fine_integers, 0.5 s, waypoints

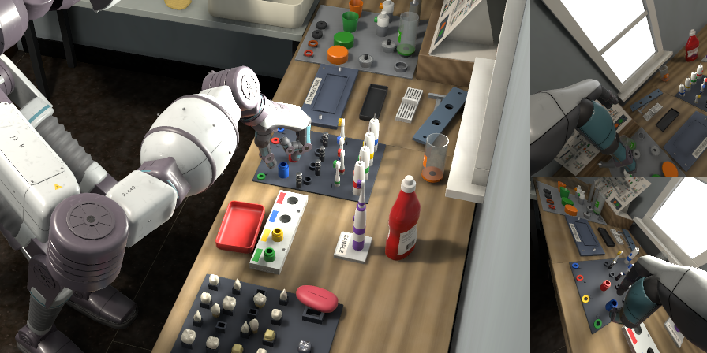R 543 207 54, 0 0 -100, 55 83 -1, 18, tips 22 31 153, 23 85 155, 9 55 93. L 513 653 318, 0 0 -100, -100 0 0, 119, tips 21 13 152, 30 -130 154, 6 -130 154. Camera 1278 -934 1269, -41 60 -68, 83 55 -2
54350,20722,5386,-9026,-30073,88,1819,2161,3136,15303,2252,8514,15468,895,5478,9274,51309,65252,31769,-22213,22214,-4,11900,2138,1349,15195,2990,-12959,15360,575,-13010,15448

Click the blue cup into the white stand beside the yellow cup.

54310,20724,3531,-9019,-30072,82,1867,2184,3110,15310,2302,8569,15498,893,5483,9275,51317,65246,31767,-22212,22214,-11,11900,2138,1349,15195,2990,-12959,15360,575,-13010,15448
